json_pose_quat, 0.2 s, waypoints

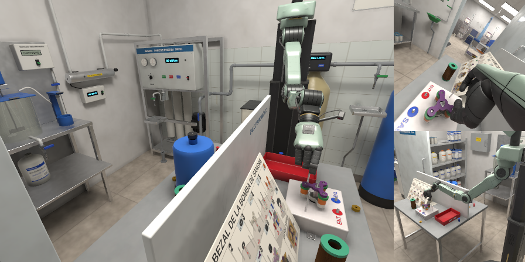R 835 175 179, 13 11 -99, 99 -4 12, 13, tips 22 34 129, 23 79 131, 8 53 90, -13 49 80. Base. Camera 1500 119 576, -80 -46 -38, -48 87 -5
{"arm": {"position": [0.835, 0.175, 0.179], "rotation": [0.005, 0.715, 0.694, 0.083], "gripper": 0.013, "thumb": [0.022, 0.034, 0.129], "index": [0.023, 0.079, 0.131], "middle": [0.008, 0.053, 0.090], "ring": [-0.013, 0.049, 0.080]}, "base": [0.000, 0.000, 0.000]}

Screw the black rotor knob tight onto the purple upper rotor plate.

{"arm": {"position": [0.834, 0.174, 0.184], "rotation": [0.006, 0.715, 0.695, 0.082]}}
